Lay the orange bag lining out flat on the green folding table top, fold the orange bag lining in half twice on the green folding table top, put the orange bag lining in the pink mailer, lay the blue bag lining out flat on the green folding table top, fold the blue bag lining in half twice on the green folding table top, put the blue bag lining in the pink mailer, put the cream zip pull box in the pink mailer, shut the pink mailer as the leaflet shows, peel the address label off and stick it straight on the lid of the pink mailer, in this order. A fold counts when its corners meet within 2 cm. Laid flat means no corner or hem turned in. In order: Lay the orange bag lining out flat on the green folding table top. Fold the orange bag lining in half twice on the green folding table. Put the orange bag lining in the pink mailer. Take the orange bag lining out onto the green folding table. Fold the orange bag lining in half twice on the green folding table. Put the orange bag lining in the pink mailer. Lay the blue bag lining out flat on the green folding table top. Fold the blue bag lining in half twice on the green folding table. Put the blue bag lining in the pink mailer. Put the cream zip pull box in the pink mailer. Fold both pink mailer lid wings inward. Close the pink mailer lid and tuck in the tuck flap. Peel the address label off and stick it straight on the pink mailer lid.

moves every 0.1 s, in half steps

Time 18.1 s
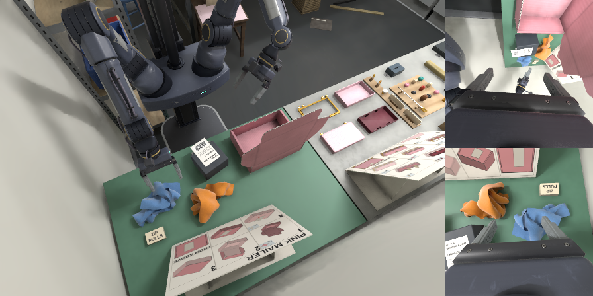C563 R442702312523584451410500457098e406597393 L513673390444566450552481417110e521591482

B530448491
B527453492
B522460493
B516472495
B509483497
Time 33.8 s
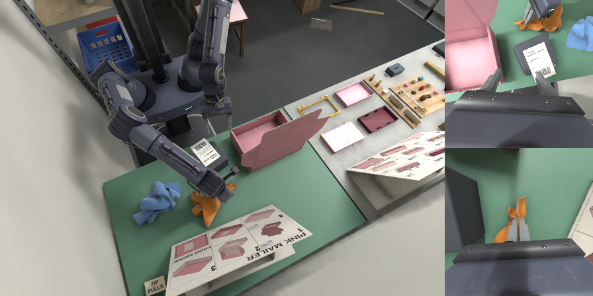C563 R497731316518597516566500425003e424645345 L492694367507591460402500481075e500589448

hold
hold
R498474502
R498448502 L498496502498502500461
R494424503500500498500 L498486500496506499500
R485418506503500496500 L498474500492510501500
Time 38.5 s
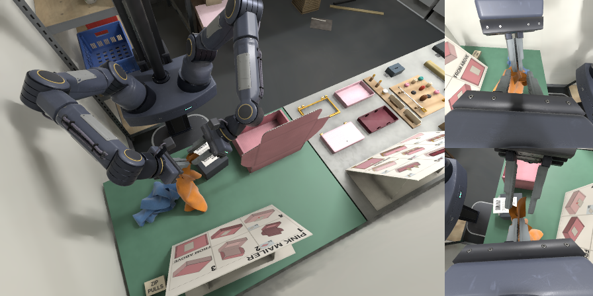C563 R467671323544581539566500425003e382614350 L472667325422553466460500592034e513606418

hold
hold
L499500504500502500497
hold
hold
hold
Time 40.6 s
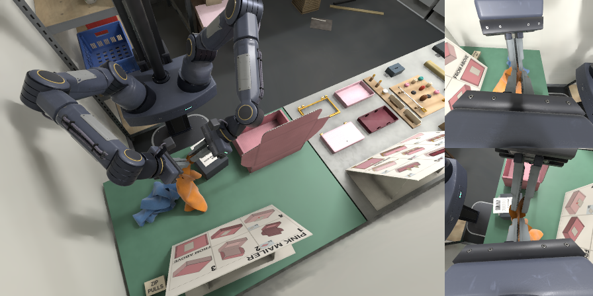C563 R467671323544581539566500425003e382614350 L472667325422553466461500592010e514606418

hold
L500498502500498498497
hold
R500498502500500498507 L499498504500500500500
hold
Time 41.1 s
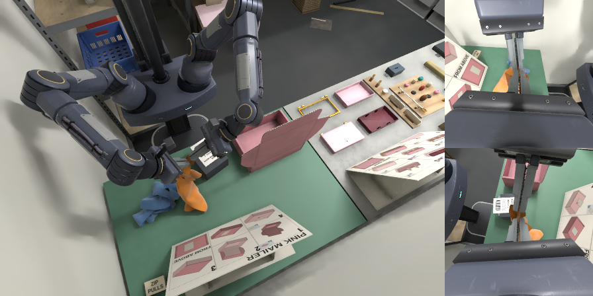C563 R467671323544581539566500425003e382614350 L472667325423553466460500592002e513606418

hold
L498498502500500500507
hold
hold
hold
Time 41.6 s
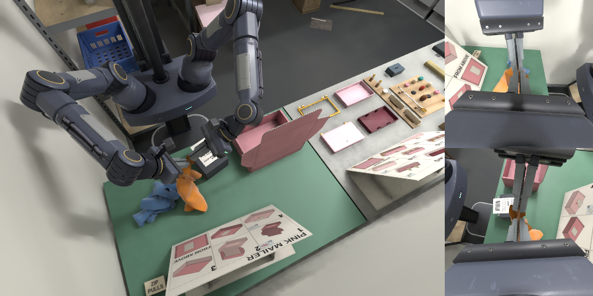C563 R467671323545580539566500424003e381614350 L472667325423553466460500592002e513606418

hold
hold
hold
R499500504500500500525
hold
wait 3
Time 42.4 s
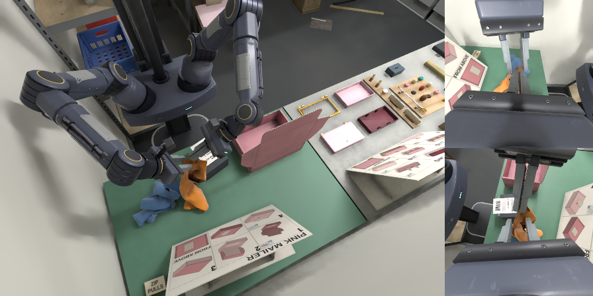C563 R467672323545580539566500424028e381614350 L472667325422553466460500592002e513606418

hold
R498496500
R489480492 L500488502
R478462483 L499474504
R458452470495512503500 L494450503
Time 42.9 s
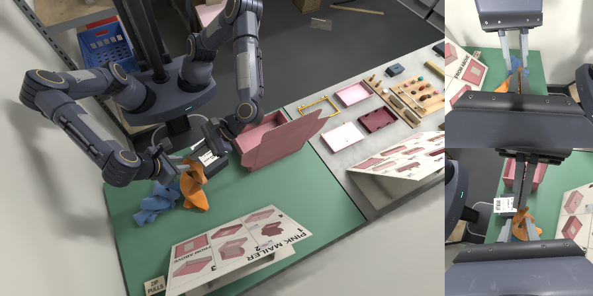C563 R465668321545580539566500425028e381614351 L472665325422553466460500592002e513605419

R439454459493524507500 L485428504500498498500
R427472458490538511500 L479414505
R425492457488546512500 L475408505500498498500
R427502460486550512500 L473412504501496496500e470478514
R425504459486552512500 L473412504501496496500e468478514
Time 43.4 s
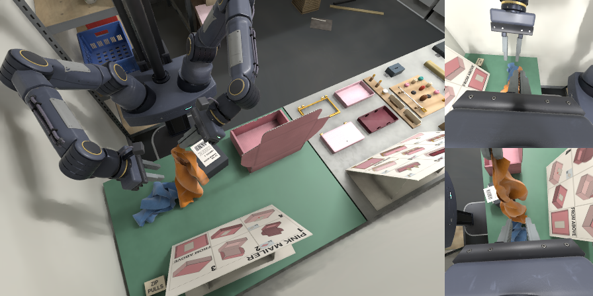C563 R448662310547587516537497407028e371605361 L467644326424555465458500591002e507599424

R423504459486552512500 L473410504500496498500
R423504459486552514500 L475410505502496498500
R423504459488552514500 L473410504502496498500
R425502461488550512500 L473414508501498496500
R430506466490552511500 L467420522501496496500
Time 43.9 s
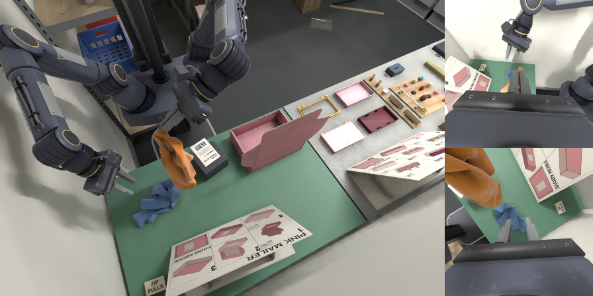C563 R428664298536592486492488401028e365598373 L460621327427558463455500589002e501595426

R443512474493554509500 L462432539503494496500
R460520484497552506500 L455450562503494496500
R477528495502550502500 L449466580501494496500
R488532502504548499500 L447480592501494496500
R495532507507546495500 L448488596503494496500
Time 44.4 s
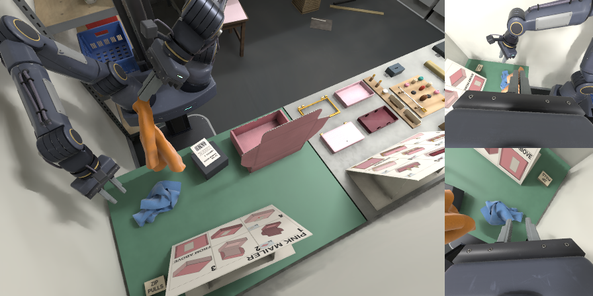C563 R418670294523593471449486415028e366595376 L448610342431561460450501587002e497589442

R499532508507544495500 L448492596503494496500
R499534508507544495540 L448492598503494496500
R502540514507548495540 L458494599503494496500
R505546521509550493540 L474500597505494495500
R514556530512552489540 L500510589505496495500
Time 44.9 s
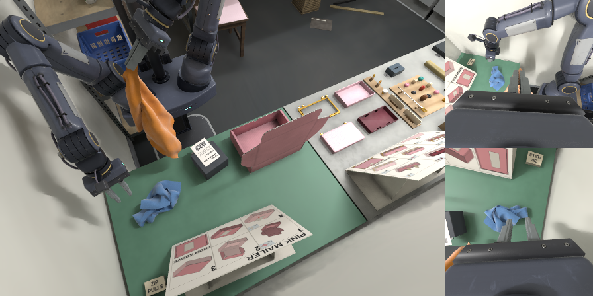C563 R418680297515594470418495442028e370595375 L436609367436564458445500584002e499589464

R519566537512552488540 L523518582505496495500
R524570544512554488532 L542524576505496495500
R526570544512552489500 L546526573505498493500
R524564542512548489500 L545524567505498493500
R521556537510542489500 L538520558505498495500
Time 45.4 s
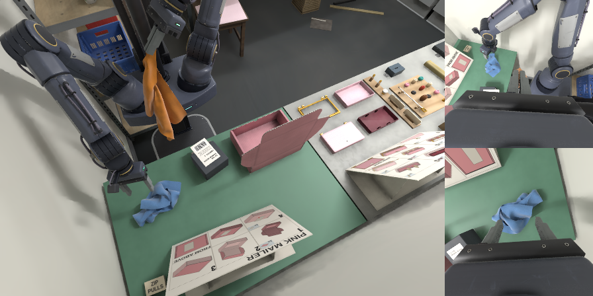C563 R424698307512596474401508485070e378596372 L446615386441569458443500582002e501594483

R513536524507528493500 L523514538503498496500
L510506517
R500500502
hold
hold
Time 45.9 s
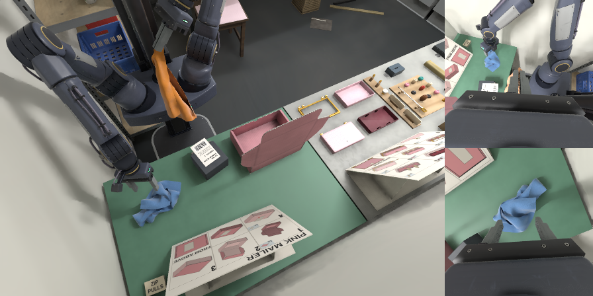C563 R426703310511596476401511498070e381597371 L449617391442571459442500581002e502596488

hold
hold
hold
hold
hold
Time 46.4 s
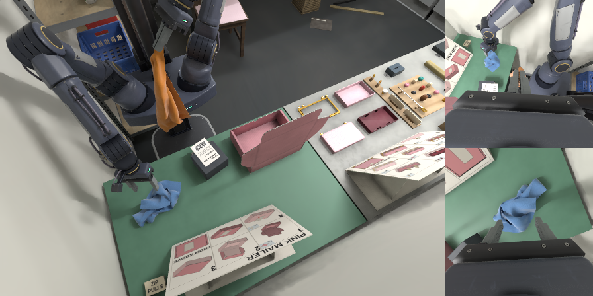C563 R426703310512596476401511498070e381597371 L449616391442571459442500581002e502596488

hold
hold
hold
hold
hold
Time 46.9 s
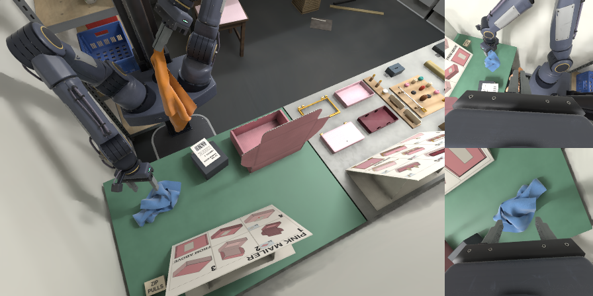C563 R426703310512596476401511498070e381597371 L449616391442571459442500581002e502596488

hold
hold
hold
hold
hold
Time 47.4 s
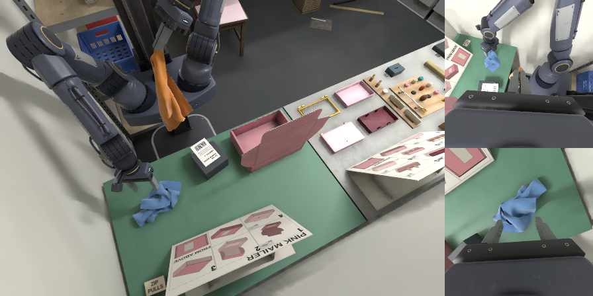C563 R426703310512596476401511498070e381597371 L449616391442571459442500581002e502596488

hold
hold
hold
hold
hold
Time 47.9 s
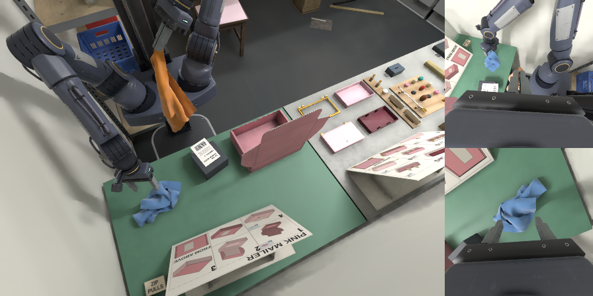C563 R426703310512596476401511498070e381597371 L449616391442571459442500581002e502596488

hold
hold
hold
hold
hold
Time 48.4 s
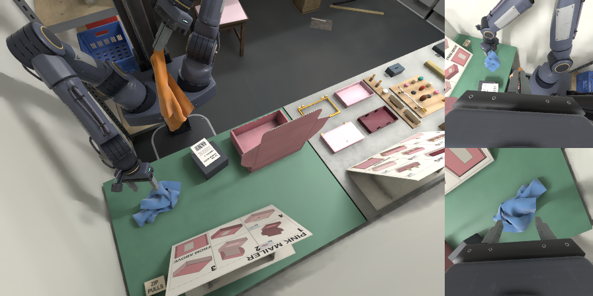C563 R426703310512596476401511498070e381597371 L449616391442571459442500581002e502596488

hold
hold
hold
hold
hold
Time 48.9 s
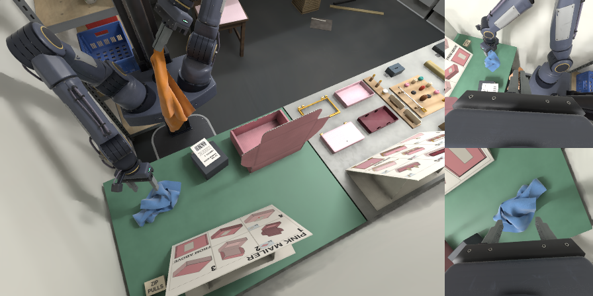C563 R426703310512596476401511498070e381597371 L449616391442571459442500581002e502596488

hold
hold
hold
hold
hold
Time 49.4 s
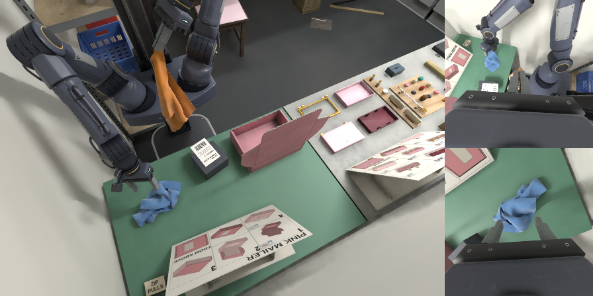C563 R426703310512596476401511498070e381597371 L449616391442571459442500581002e502596488

hold
hold
hold
hold
hold
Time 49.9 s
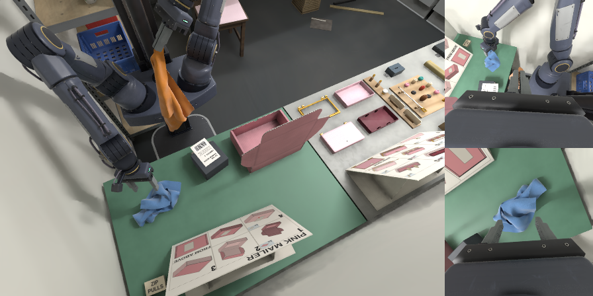C563 R426703310512596476401511498070e381597371 L449616391442571459442500581002e502596488

hold
hold
hold
hold
hold
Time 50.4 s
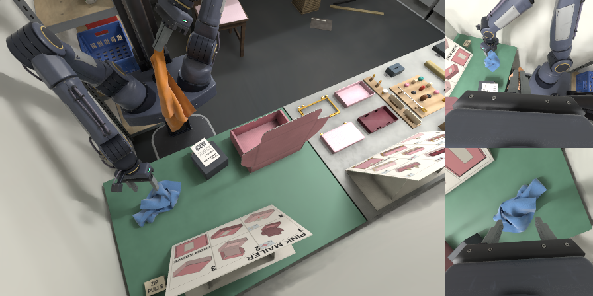C563 R426703310512596476401511498070e381597371 L449616391442571459442500581002e502596488

hold
hold
hold
hold
hold
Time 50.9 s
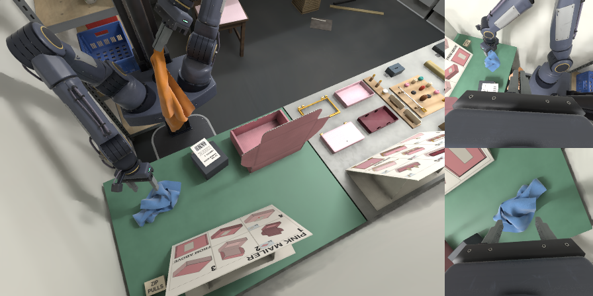C563 R426703310512596476401511498070e381597371 L449616391442571459442500581002e502596488

hold
hold
R506520499494490499504
R515544496488478500500
R521564497486470502500
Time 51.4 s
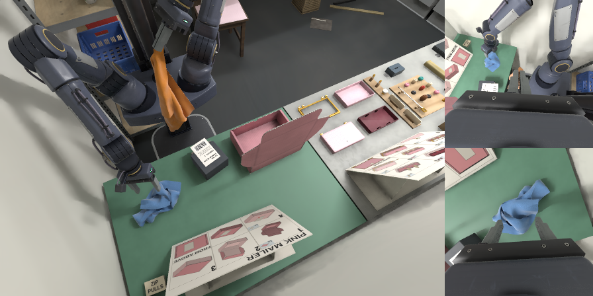C563 R428707309513595473401511490070e383598369 L449616391442571459442500581002e502596488

R521568495484468502500
R517564496488476500500
R511552495494488499500
R505548497496494499500
R503546496498498500500
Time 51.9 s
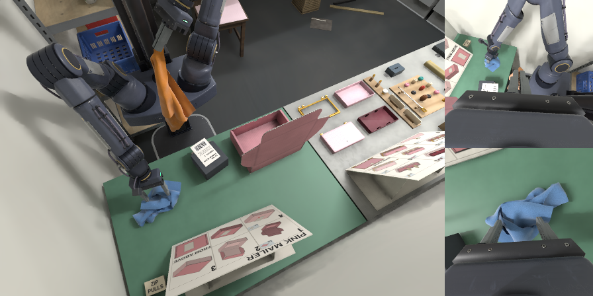C563 R432723307518593467404509472074e392604361 L449616391442571459442500581002e502596488

R503546496
R501544496
R498526498
hold
R500498502
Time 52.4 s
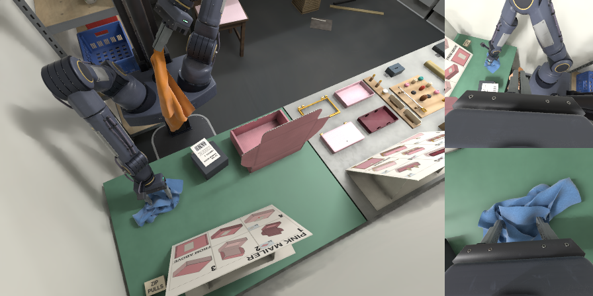C563 R432732307518593467404509472074e398609357 L449616391442570459442500581002e502596488

R500498502500500500497
hold
hold
hold
hold
R500500502500500500497
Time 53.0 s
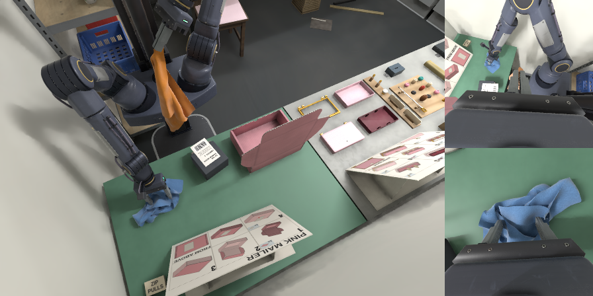C563 R432732307518593467404509472068e398609357 L449616391442570459442500581002e502596488

hold
R500498502500500500497
hold
R498498502500500500497
hold
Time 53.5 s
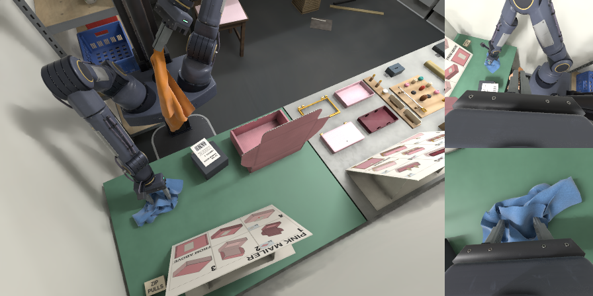C563 R432732307518593468404509472062e398609357 L449616391442570459442500581002e502596488

R500500500500500500497
hold
R500500502500500500497
hold
R498498502500500500497
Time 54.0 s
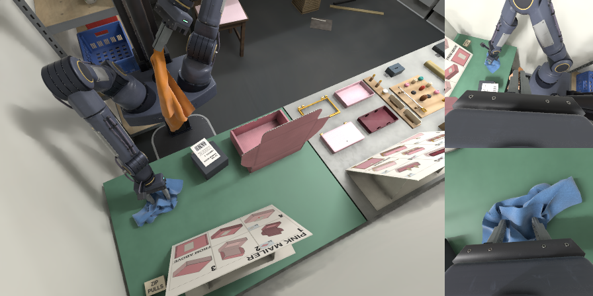C563 R432732307518593468404509472053e398609357 L449616391442570459442500581002e502596488

hold
R500498502498500500497
hold
R500498502500500500497
hold
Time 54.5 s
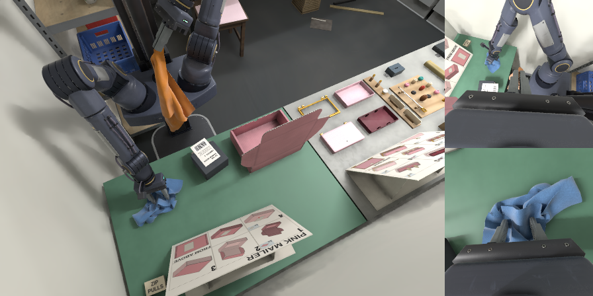C563 R432732307518593467404509472047e398609357 L449616391442570459442500581002e502596488

R498500500500500500497
hold
R500498502500500500497
hold
R498498502500500500497
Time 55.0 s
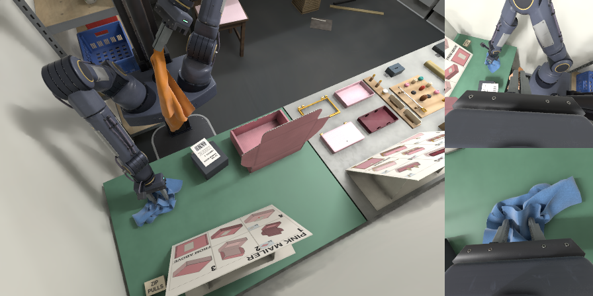C563 R432732307518593467404509472038e398609357 L449616391442570459442500581002e502596488

hold
R500500502500500500497
hold
R500498500500500500497
R498498500
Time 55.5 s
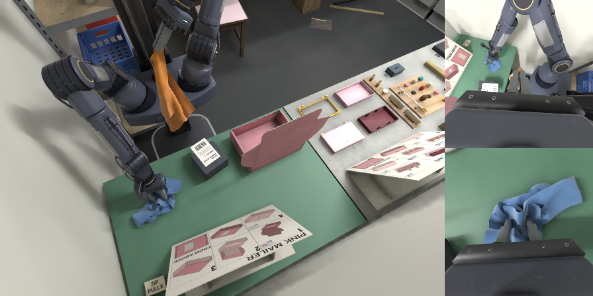C563 R432732307518593468404509472032e398609357 L449616391442570459442500581002e502596488

R498498502500500500497
hold
R500500502500500500497
hold
R500498500500500500497
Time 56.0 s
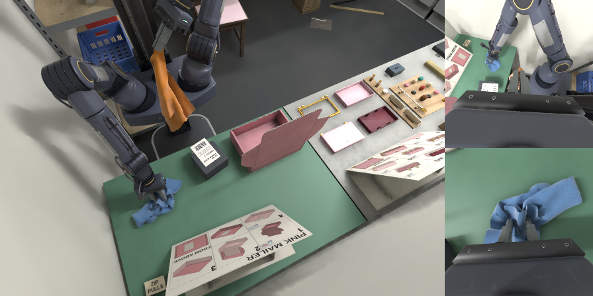C563 R432732307518593468404509472024e398609357 L449616391442570459442500581002e502596488

R500498502
R500498502498500500497
hold
R498500502500500500497
hold
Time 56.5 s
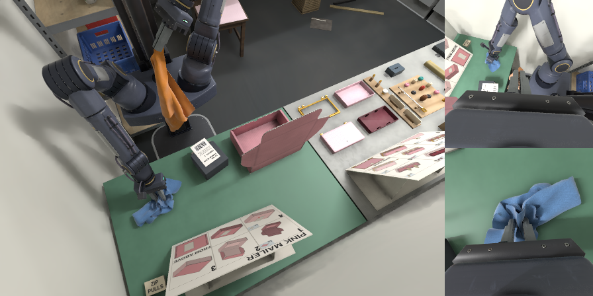C563 R432732307518593467404508472018e398609357 L449616391442570459442500581002e502596488

R498498500500500500497
hold
R500500502500500500497
R500500502
R500500502500500500497
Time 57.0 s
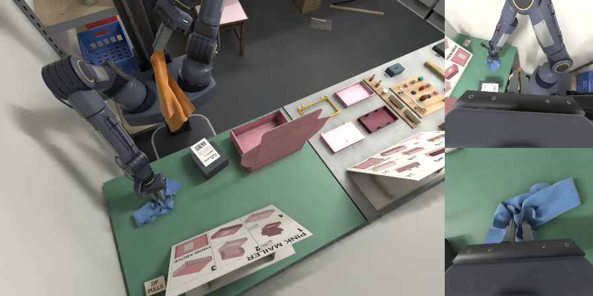C563 R432732307518593467404509472009e398609357 L449616391442570459442500581002e502596488

hold
R498500502500500500497
hold
hold
hold
hold
